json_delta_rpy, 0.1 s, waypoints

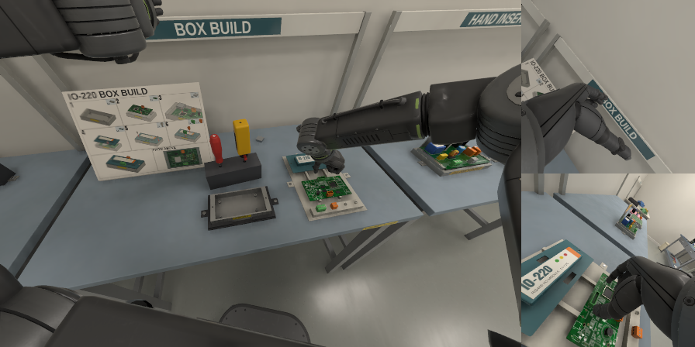R 562 -129 77, 13 5 -99, 37 -93 0, 28, tips 12 11 104, 13 67 105, 5 36 63, -8 34 56, -18 33 50. L 543 245 483, 93 -37 -1, -37 -93 4, 81, tips 13 10 103, 18 -89 104, 3 -89 105, -11 -90 102, -24 -88 86. Base. Camera 132 14 497, 66 11 -74, 17 -99 0

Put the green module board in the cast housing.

{"right": {"position": {"x": 0.1, "y": -2.6, "z": -30.3}, "thumb": {"thumb_x": -0.2, "thumb_y": -0.6, "thumb_z": 0.3}, "index": {"index_x": -0.7, "index_y": 0.6, "index_z": 0.1}, "middle": {"middle_x": 0.0, "middle_y": 0.0, "middle_z": 0.1}, "ring": {"ring_x": 0.0, "ring_y": 0.0, "ring_z": 0.1}, "little": {"little_x": 0.2, "little_y": 0.0, "little_z": 0.1}}, "left": {"position": {"x": 0.5, "y": 0.8, "z": -0.3}, "rotation": {"roll": 0.0, "pitch": -0.1, "yaw": 0.0}}, "base": {"forward": 0.2, "left": 0.2, "turn_left": 0.0}}
